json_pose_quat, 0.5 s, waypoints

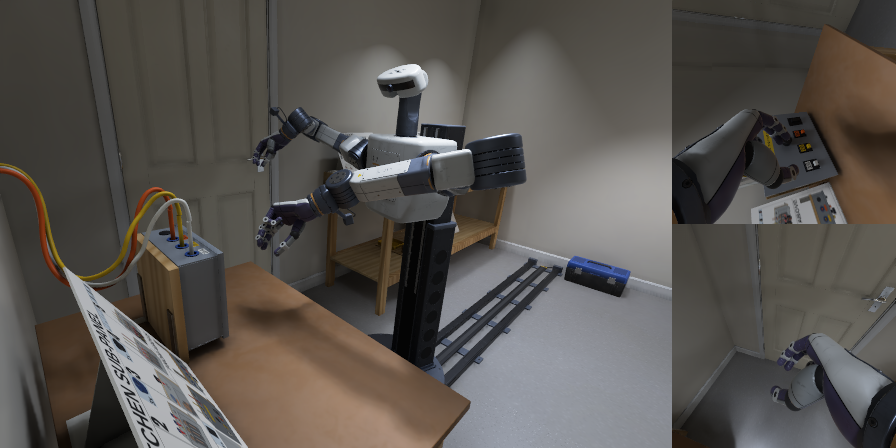R 449 -360 297, 48 13 -87, 26 -96 0, 32, tips 15 23 124, 23 71 126, 6 70 125, -10 40 65, -21 39 60. L 582 200 184, 68 25 -69, -37 93 -3, 40, tips 15 -19 124, 23 -74 125, 7 -74 125, -10 -41 66, -21 -40 59. Base. Camera 802 923 497, -45 -83 -32, -88 46 4
{"right": {"position": [0.449, -0.360, 0.297], "rotation": [0.034, -0.957, -0.128, -0.257], "gripper": 0.032, "thumb": [0.015, 0.023, 0.124], "index": [0.023, 0.071, 0.126], "middle": [0.006, 0.070, 0.125], "ring": [-0.010, 0.040, 0.065], "little": [-0.021, 0.039, 0.060]}, "left": {"position": [0.582, 0.200, 0.184], "rotation": [0.392, -0.180, 0.900, 0.060], "gripper": 0.040, "thumb": [0.015, -0.019, 0.124], "index": [0.023, -0.074, 0.125], "middle": [0.007, -0.074, 0.125], "ring": [-0.010, -0.041, 0.066], "little": [-0.021, -0.040, 0.059]}, "base": [0.000, 0.000, 0.000]}

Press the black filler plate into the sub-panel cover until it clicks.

{"right": {"rotation": [0.033, -0.957, -0.128, -0.257], "middle": [0.006, 0.071, 0.125], "little": [-0.021, 0.039, 0.059]}, "left": {"position": [0.515, 0.279, 0.241], "rotation": [0.200, -0.227, 0.953, 0.032], "middle": [0.007, -0.075, 0.125], "ring": [-0.010, -0.041, 0.065]}}
